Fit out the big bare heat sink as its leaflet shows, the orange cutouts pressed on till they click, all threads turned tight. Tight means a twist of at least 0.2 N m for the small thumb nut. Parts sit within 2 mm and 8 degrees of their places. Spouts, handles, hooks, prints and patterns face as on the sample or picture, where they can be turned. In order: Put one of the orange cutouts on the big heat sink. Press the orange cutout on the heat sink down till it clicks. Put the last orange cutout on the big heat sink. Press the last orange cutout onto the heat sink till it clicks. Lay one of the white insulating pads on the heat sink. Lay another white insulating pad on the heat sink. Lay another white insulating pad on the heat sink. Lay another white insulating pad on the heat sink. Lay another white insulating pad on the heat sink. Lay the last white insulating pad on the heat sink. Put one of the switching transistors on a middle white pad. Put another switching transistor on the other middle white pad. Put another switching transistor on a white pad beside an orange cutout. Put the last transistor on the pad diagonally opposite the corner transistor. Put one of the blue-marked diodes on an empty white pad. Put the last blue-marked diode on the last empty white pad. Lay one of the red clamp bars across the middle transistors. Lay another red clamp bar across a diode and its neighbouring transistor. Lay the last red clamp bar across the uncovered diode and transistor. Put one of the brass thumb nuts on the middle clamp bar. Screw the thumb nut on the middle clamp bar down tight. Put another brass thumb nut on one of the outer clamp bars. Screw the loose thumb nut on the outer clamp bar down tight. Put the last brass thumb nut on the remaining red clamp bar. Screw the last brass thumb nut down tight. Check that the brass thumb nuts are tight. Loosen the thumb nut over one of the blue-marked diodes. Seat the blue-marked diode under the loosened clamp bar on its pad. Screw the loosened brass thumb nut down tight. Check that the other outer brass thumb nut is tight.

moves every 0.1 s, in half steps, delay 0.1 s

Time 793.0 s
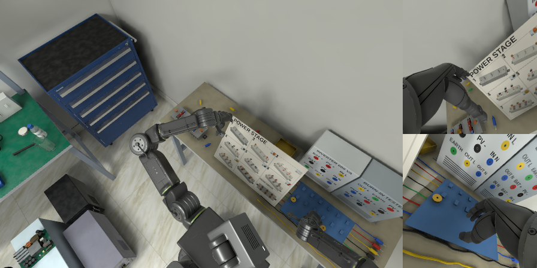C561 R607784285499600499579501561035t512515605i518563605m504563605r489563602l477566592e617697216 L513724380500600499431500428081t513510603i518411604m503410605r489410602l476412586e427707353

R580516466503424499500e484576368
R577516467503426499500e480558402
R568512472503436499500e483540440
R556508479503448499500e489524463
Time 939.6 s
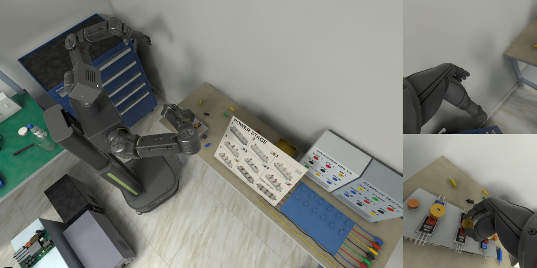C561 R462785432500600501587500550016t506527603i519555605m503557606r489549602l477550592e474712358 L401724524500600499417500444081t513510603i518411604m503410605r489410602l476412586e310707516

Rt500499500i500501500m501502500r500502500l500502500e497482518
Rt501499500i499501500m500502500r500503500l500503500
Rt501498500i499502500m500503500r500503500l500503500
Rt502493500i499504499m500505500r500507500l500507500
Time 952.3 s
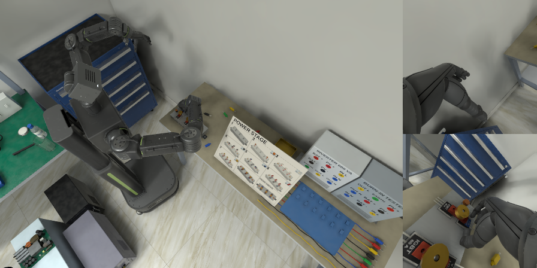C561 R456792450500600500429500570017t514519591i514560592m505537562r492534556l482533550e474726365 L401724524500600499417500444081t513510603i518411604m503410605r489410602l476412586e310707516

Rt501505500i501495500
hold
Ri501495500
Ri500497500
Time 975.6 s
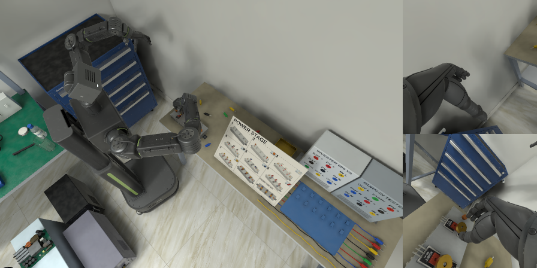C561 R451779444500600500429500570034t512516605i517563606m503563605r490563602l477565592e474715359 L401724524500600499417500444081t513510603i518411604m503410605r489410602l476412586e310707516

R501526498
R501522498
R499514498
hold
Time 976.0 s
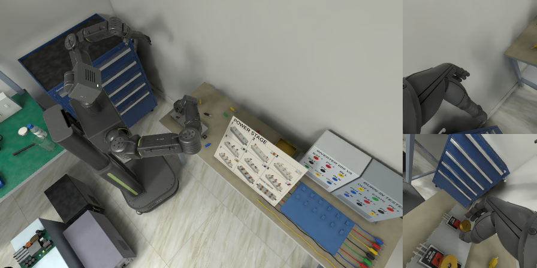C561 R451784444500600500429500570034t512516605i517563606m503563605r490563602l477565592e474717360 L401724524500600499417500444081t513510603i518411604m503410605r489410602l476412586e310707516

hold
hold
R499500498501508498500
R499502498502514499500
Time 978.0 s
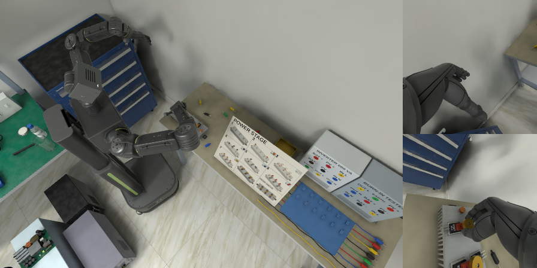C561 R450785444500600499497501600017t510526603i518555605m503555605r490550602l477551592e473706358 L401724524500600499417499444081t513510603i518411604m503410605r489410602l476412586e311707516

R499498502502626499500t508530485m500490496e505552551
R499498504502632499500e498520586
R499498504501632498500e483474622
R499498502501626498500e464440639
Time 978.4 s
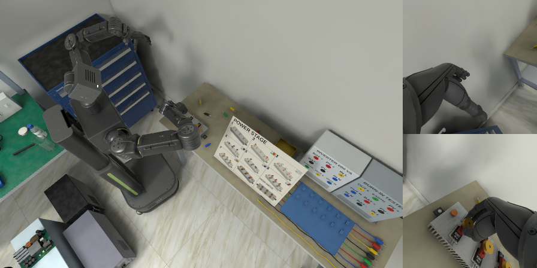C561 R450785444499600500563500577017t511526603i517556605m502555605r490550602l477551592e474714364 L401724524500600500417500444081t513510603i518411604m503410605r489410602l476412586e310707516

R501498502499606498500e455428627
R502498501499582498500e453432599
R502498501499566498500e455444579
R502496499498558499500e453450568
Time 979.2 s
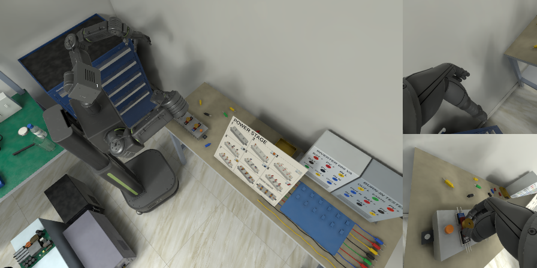C561 R450785445500600500600500502017t510525603i518555605m502555605r490550602l477551592e460696395 L401724524500600500417500444081t513510603i518411604m503410605r489410602l476412586e311707516

R502498499500556500500e453472546
R502496499500556500500
R502496499498556499500
R502498499498554501500t508524490i499486495m501493497
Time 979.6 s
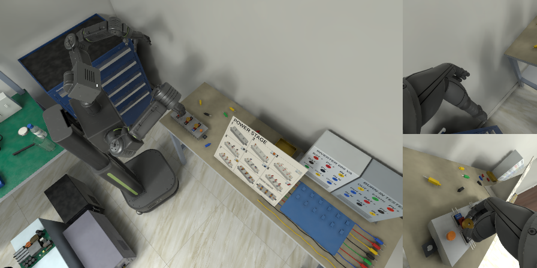C561 R451785445501600501594500467017t509525603i518555605m502555605r490550602l477551592e452691402 L400724524500600499417500444081t513510603i518411604m503410605r489410602l476412586e311707516

R501498498499540502500t504509498i500495499m500498499
R499498496499524502500t501500500i500501500m499500500r500501500l500501500
Rt498499500i500503500m500501500r500502500l500502500
R497498495t499499500i500503500m500501500r500503500l500503500
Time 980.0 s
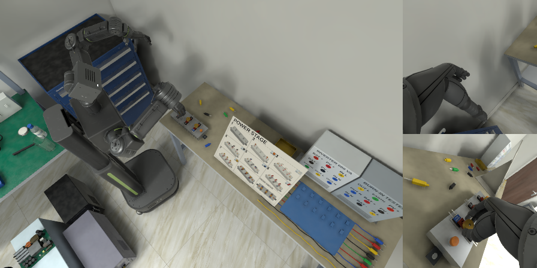C561 R451785445500600501585500447020t510523604i518555605m502556605r490550602l477552592e452693404 L401724524500600499417499444081t513510603i518411604m503410605r489410602l476412586e311707516

Rt499499499i500503500m500502500r500503500l500503500
Rt500494499i500506500m500505500r500507500l500507500
Rt501492500i500507500m501506500r500510500l500510500
Rt502494501i500504500m501504500r500509500l500509500
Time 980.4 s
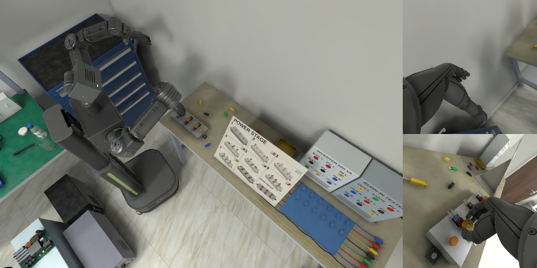C561 R451785445500600500585500447028t510519603i518560605m502560605r490556602l477558592e452693404 L401724524500600499417500444081t513510603i518411604m503410605r489410602l476412586e311707516

Rt502498501
hold
Rt501501500
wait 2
R499498498500486500500
R499498498500468500500e495486495
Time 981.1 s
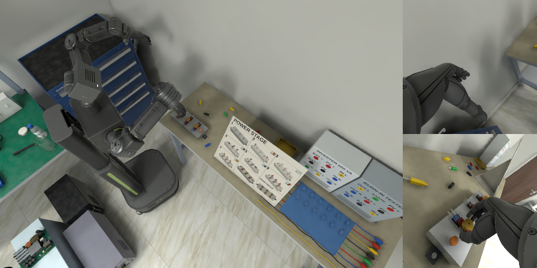C561 R451785445500600500585500447034t512516604i518563605m503563605r489563603l477565592e452693404 L401724524500600499417500444081t513510603i518411604m503410605r489410602l476412586e311707516

R499498498501436498500
R499498496501410498500
R497498495500392500500
R497500495499392502500t501502500i500498500m500498500r500497500l500498500e544496435
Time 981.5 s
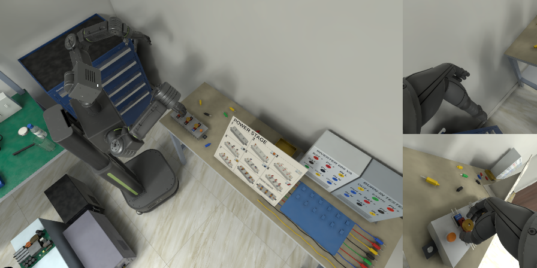C561 R451785445500600500594500467034t512516604i518563605m503563605r489563603l477565592e452690402 L401724524500600499417500444081t513510603i518411604m503410605r489410602l476412586e311707516

R497498495500420500500t501508500i500492500m500492500r500491500l500493500e544510443
R499500496500456500500t500506500i500493500m500494500r500494500l500494500
R499498498t501509498i500496499m500498499r500496500l500495500
R498500499500500500500t499500500i500499500m500498500r500497500l500499500
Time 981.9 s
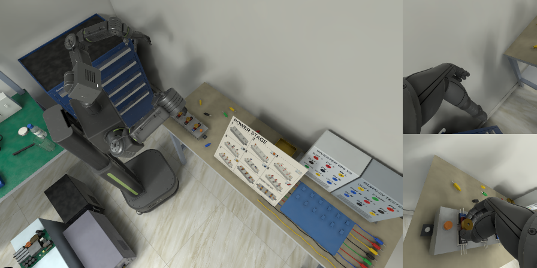C561 R451785445500600500597500525023t513521604i518557605m503557605r489557603l477560592e458690393 L401724524500600500417500444081t513510603i518411604m503410605r489410602l476412586e311707516

Rt500498500i500501500m500496500r500495500l500495500
R501498498502506501500t500497501i500502501
R501498496502524501500t501511498i500495499m500498499r500499500l500497500
R499500498500544500500t502525491i499488496m501495497
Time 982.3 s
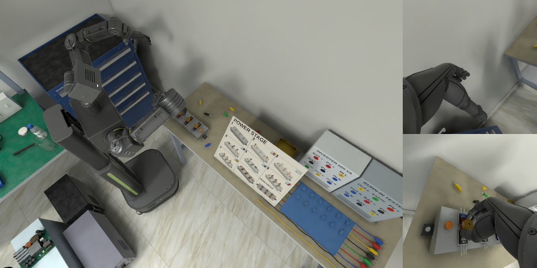C561 R450785445500600500597500525022t513521604i518557605m503556605r489553603l477556592e458690393 L401724524500600499417500444081t513510603i518411604m503410605r489410602l476412586e311707516

R499500498500556500500t503529488i499485495m501493497
R501500498500556500500i499487496e478504536
R501498496500554500500i499486495m500490496e470492538
R501498496500552500500t507527487i499485495m500489496e465486538
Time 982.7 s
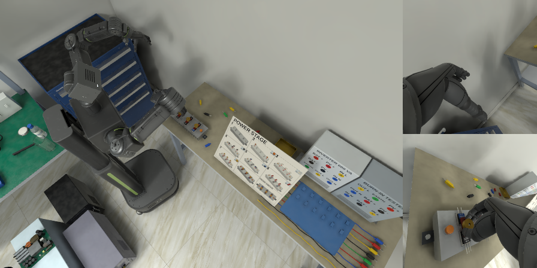C561 R450785445500600500600500502017t510526603i518555604m504557605r489553603l477554592e457692397 L401724524500600499417500444081t513510603i518411604m503410605r489410602l476412586e310707516

R502498494500552500500t509529486
R502498494500550500500
R501498496500550500500t511529486i498484494e491514520
R502498499500548500500t509522491i498488496m501493497
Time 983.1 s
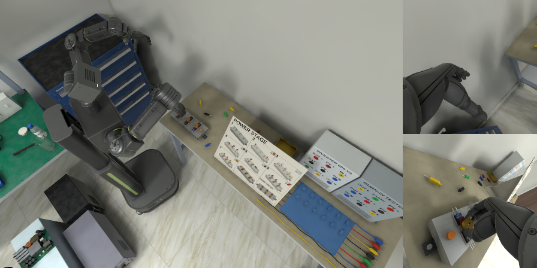C561 R450785445500600500596500472016t508527603i519555605m503556605r489553603l477554592e452691402 L401724524500600499417500444081t513510603i518411604m503410605r489410602l476412586e311707516

R502498499500536500500t504508498i499496499m500498499
R501498496500522500500t501499500i500501500m500501500
Rt502499500i500502500r500502500l500502500
Rt503499500i500503500m500502500r500503500l500503500
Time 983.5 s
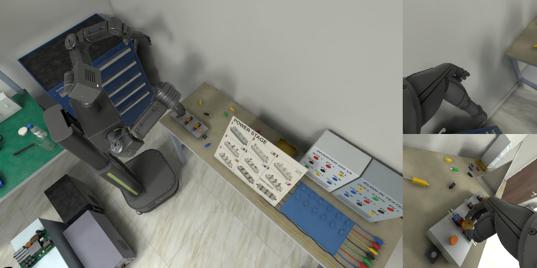C561 R451785445500600500586500449017t505526603i519555605m503556605r489553603l477554592e452693404 L401724524500600499417500444081t513510603i518411604m503410605r489410602l476412586e311707516

Rt502499500i500503500m500503500r500504500l500504500
Rt503493500i500506500m500506500r500507500l500507500
Rt505491501m500504500r500508500l500508500
R501500498t506493501i499502500
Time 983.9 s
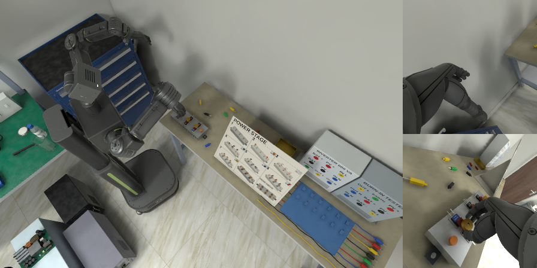C561 R451785445500600500585500447025t507522603i519560605m503560605r489558603l477559592e452693405 L401724524500600499417500444081t513510603i518411604m503410605r489410602l476412586e311707516

Rt504497501i499501500m500501500
Ri499500501
hold
hold
R499498498500486500500t500501500r500499499
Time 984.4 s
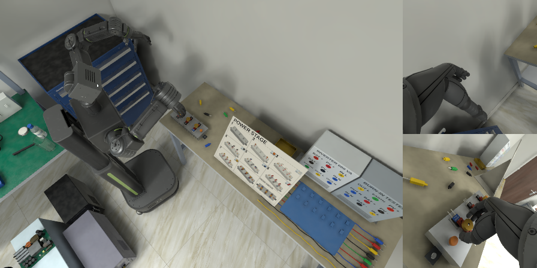C561 R451785445500600500585500447035t512515604i518563606m503563605r489564603l477565592e452693405 L401724524500600499417500444081t513510603i518411604m503410605r489410602l476412586e311707516

R499498498500468500500
R499498498500436500500e498474485
R499500498500410500500
R497498495500392500500
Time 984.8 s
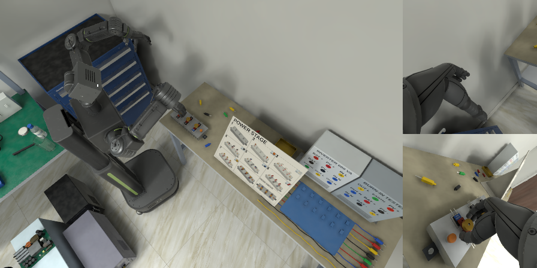C561 R451785445500600500594500467034t513516604i518562606m503563605r489563602l477565592e452692403 L401724524500600499417500444081t513510603i518411604m503410605r489410602l476412586e311707516

R495498495500392500500t500502500i500496499m500498500r500498500l500499500e543496437
R497498495502422501500t500508500i500494499m500492500r500492500l500493500
R499500496502456501500t500511500i500494500m500489500r500490500l500489500
R501500498502486501500t500504500m500496500r500496500
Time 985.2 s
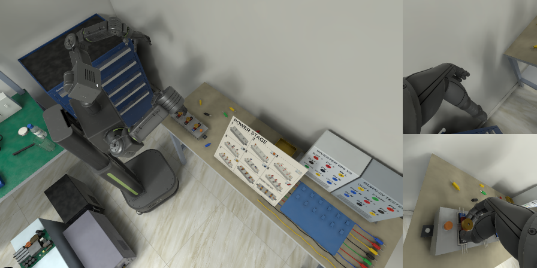C561 R450785445500600500597500523025t513520604i518558605m503558605r489558602l477561592e456689395 L401724524500600499417500444081t513510603i518411604m503410605r489410602l476412586e311707516

R498498499500500500500t500499500i500496500r500496500
Rt500506498i500497499m500498499r500496500l500497500
R499500498500506500500t502520493i500490497m500493498
R499500498500524500500t504531486i499484494m501490496
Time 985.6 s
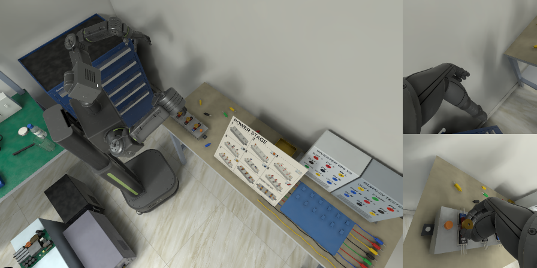C561 R450785445500600500597500525019t513524604i518556605m503556605r489552602l477553592e457689394 L401724524500600499417500444081t513510603i518411604m503410605r489410602l476412586e310707516

R501498498500544500500i499484494m501490496
R501498498500556500500t502522492i499488496m501491497
R501498496500556500500t503522491
R501498496500552500500t506526489i499486495m500489496e477500531
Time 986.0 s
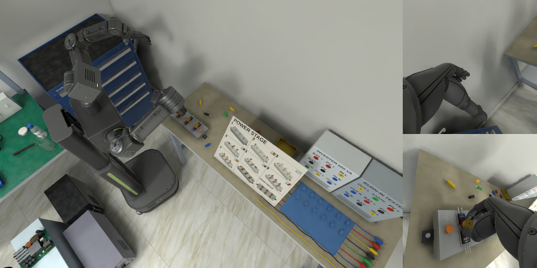C561 R450785445500600500600500502017t510526603i518554605m504557606r489550602l477552592e456691397 L401724524500600499417500444081t513510603i518411604m503410605r489410602l476412586e310707516

R502498494501552498500t508530486i499485494m500487495e471492534
R502498494501552498500t510531485i498485494m500486494e466488537
R502498494501552498500i498485494
R502498494500552500500e495516517
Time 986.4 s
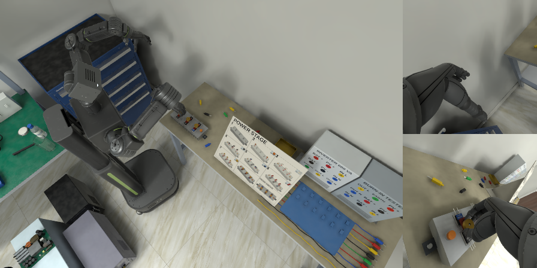C561 R451785446501600500596499472016t508526603i519553605m503556605r489550602l477552592e452691402 L401724524500600499417500444081t513510603i518411604m503410605r489410602l476412586e311707516

R500498494500550500500t509524490i498488496m501490496
R500498494500538500500t503509498i499496499m500497499e499514510
R500498494500522500500t501499500i500501500m500501500r500501500l500501500
R498498491500510500500t502499500i500502500m500501500r500502500l500502500
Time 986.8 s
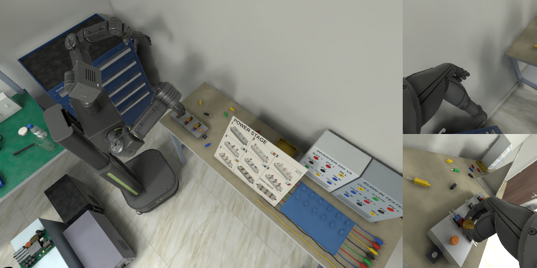C561 R451785446501600500586499450016t506526603i519553605m503557605r489550602l477552592e452693405 L401724524500600499417499444081t513510603i518411604m503410605r489410602l476412586e311707516

R498498493t502498500i499502500m500502500r500503500l500503500
Rt501498500i499502500m500503500r500503500l500503500
Rt501493500i499505500m500506500r500507500l500507500
Rt503493501i499507500m500504500r500509500l500510500
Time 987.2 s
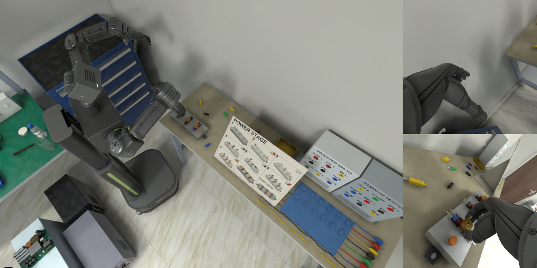C561 R451785445501600500584499446022t507523603i519557605m503559606r489553602l476555592e451693405 L401724524500600500417500444081t513510603i518411604m503410605r489410602l476412586e311707516

Rt504494501i499505500r500508500
Ri500501500
R501500498500492500500t502499500
R501500498502478501500
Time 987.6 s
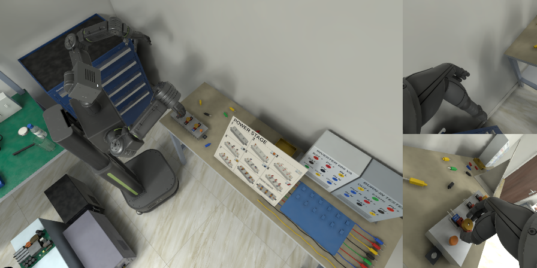C561 R451785445500600500584499446034t511516604i518563605m503563606r489563602l476565592e451693405 L401724524500600499417500444081t513510603i518411604m503410605r489410602l476412586e311707516

R501500498502452501500t501500500
R499498498500422500500i499500500e500470477
R497498495500400500500
R497498495500388500500e532486442
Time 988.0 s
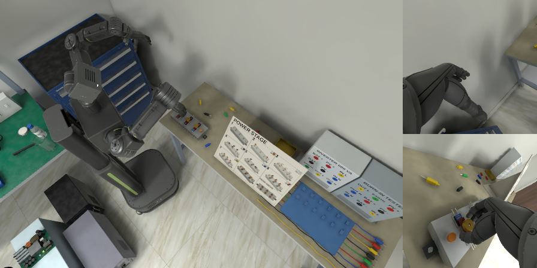C561 R451785445500600500594500467034t512516604i518562605m503563606r489563602l476565592e452691403 L401724524500600499417500444081t513510603i518411604m503410605r489410602l476412586e311707516

R497498495500404500500t501505500i500495500m501494499r500495500l500496500e550508435
R499500496500438500500t500511500i500490500m501489499r500489500l500490500e547522446
Rt501505500i500499500m500498500r500494500l501494500
Rt501515496i500493498m500496499r500495500l501494499
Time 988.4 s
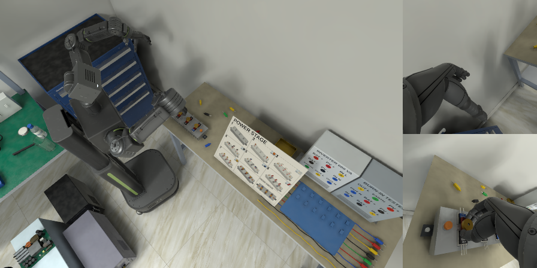C561 R451785445500600500597500525021t513522604i517556605m504556605r489556602l476558592e458690394 L401724524500600500417500444081t513510603i518411604m503410605r489410602l476412586e311707516

R498498499500502500500t503527489i500487495m500494497
Rt504533484i500483494m500491496
R501498498502516501500t504531485
R502498499502536501500i499482494m501490497r500498500l500498500
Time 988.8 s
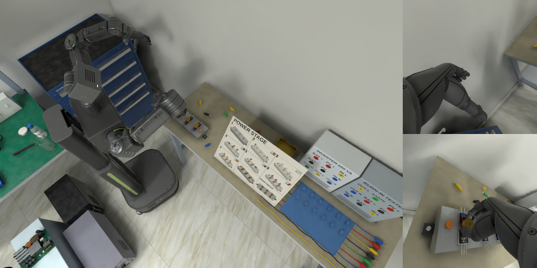C561 R450785445500600500597500525016t515527603i518555604m503556604r489553602l477555591e459691393 L401724524500600499417500444081t513510603i518411604m503410605r489410602l476412586e311707516

R502498499500552500500t501529486m501489497
R503498497500556500500e483506535
R501498496500556500500e473496539
R502498494500554500500e465486540
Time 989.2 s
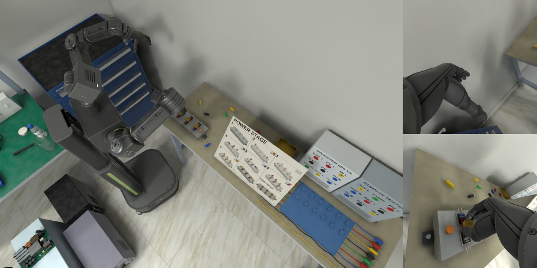C561 R450785445500600500600500502016t513527603i519554605m503556605r489551602l477553591e457693396 L401724524500600499417500444081t513510603i518411604m503410605r489410602l476412586e311707516

R502498494500554500500e463486538
R502498494500554500500t507530485i498485494m500487494
R502498492500554500500
R502498492500554500500
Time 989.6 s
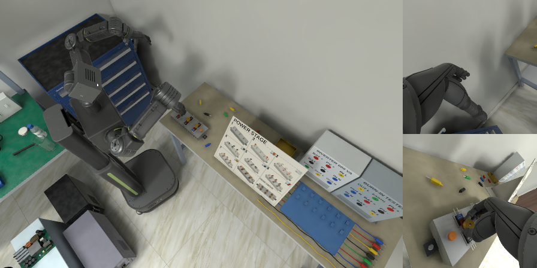C561 R451785446500600500595500469015t508527603i519552604m504558606r489551602l477553591e452691402 L401724524500600499417500444081t513510603i518411604m503410605r489410602l476412586e311707516

R501498490500546500500t506516495i499493498m500492498
R500498492500532500500t501500500i500501500m500499500
Rt502499500i500502500m501501500r500501500l500501500
Rt502499500i500502500m501502500r500502500l500502500
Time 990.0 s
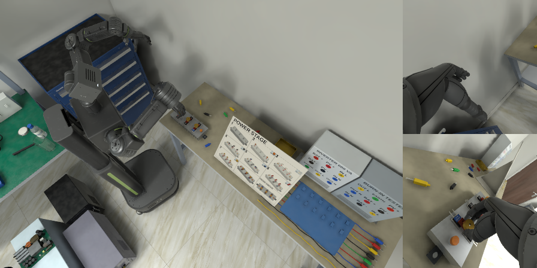C561 R451785446500600500585500448018t506525603i520553604m503558606r489551602l477553591e452693404 L401724524500600499417500444081t513510603i518411604m503410605r489410602l476412586e311707516

Rt502499500i499502500m500503500r500503500l500503500
Rt501499500i499502500m500503500r500504500l500504500
Rt503493500i499507500m500505500r500510500l500509500
Rt505491501i499509501m500503500l500508500
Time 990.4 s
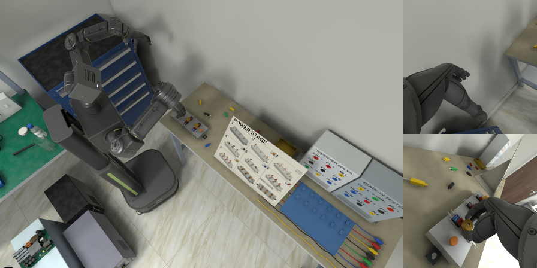C561 R451785445500600500584500446024t507522603i519557605m504561606r489555602l477557591e452693404 L401724524500600500417500444081t513510603i518411604m503410605r489410602l476412586e311707516

Rt504494501i499505501m500501500l500506500
R499496496t502498501
R502484494500496500500
R504470491500490500500t501501500e493470486
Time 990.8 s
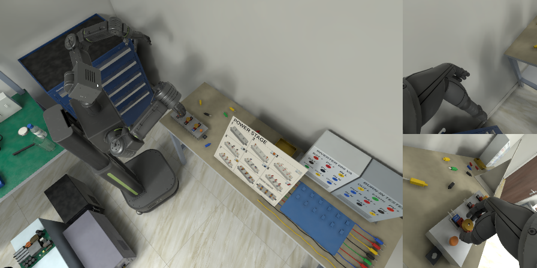C561 R451785445500600500584500446035t512515604i518563606m504563606r489563602l477564591e452693404 L401724524500600499417500444081t513510603i518411604m503410605r489410602l476412586e311707516

R513462483500476500500e485446478
R524462473500462500500e487438463
R535474460500446500500e511452441
R546486450500438500500e533470422
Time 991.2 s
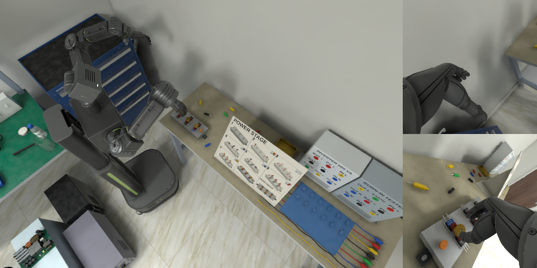C561 R453779443500600500592500460034t512516604i518563606m504563606r489563602l477564591e450686401 L401724524500600499417500444081t513510603i518411604m503410605r489410602l476412586e311707516

R552494443500432500500e550488403
R554498442500430500500e552496389
R552500441500428500500e561518369
R552498441500428500500e567540346
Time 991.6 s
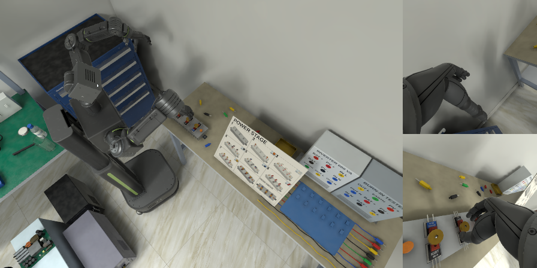C561 R461778435500600500600500493034t512516604i518563606m504563606r489563602l477564591e457682386 L401724524500600499417500444081t513510603i518411604m503410605r489410602l476412586e311707516

R552498441500428500500e564562325
R552500441501430498500e549576319
R547502448502438499500e525572339
R538500458502450499500e509560372
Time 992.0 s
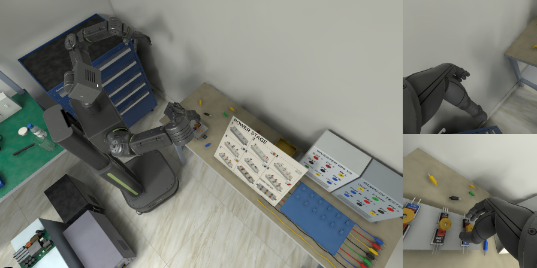C561 R470778425499600499593501535034t512516604i518563606m504563606r489563602l477564591e467690358 L401724524500600499417500444081t513510603i518411604m503410605r489410602l476412586e310707516

R524500473501470498500e502538422
hold
R503498497500496500500
hold
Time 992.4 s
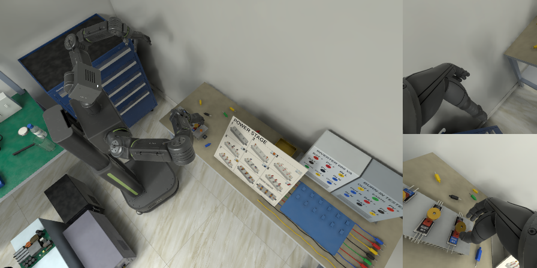C561 R475778420501600500583499556034t512516604i518563606m504563606r489563602l477564591e468698341 L401724524500600500417500444081t513510603i518411604m503410605r489410602l476412586e310707516

hold
hold
R499510498
R499520498e507522504
R499530498e511534505
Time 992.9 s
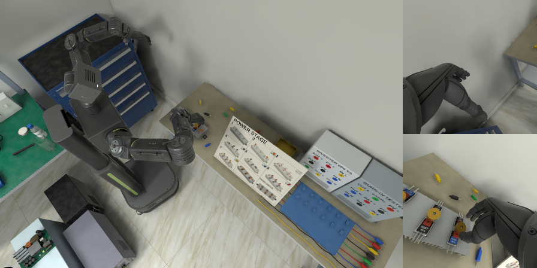C561 R475778420500600500583500556034t512516604i518563606m504563606r489563602l477564591e468699341 L401724524500600500417500444081t513510603i518411604m503410605r489410602l476412586e311707516

R499530498e511536499
R499524498e508532500
R499518498e506528500
Re504518499
